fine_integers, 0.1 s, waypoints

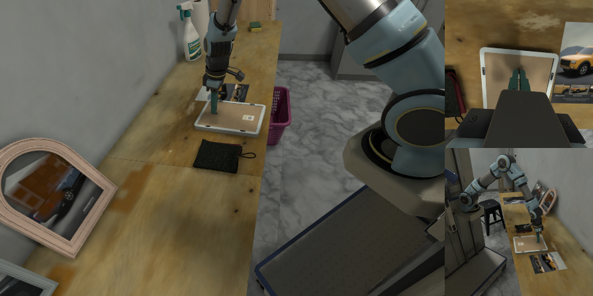R 280 -685 685, 10 -11 -99, -76 -65 0, 3. Camera 620 -27 1205, -34 -63 -70, -84 54 -7
27959,-68484,68504,27929,-12778,2074,296

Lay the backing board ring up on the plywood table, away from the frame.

28129,-68591,70504,28493,-13022,225,2300
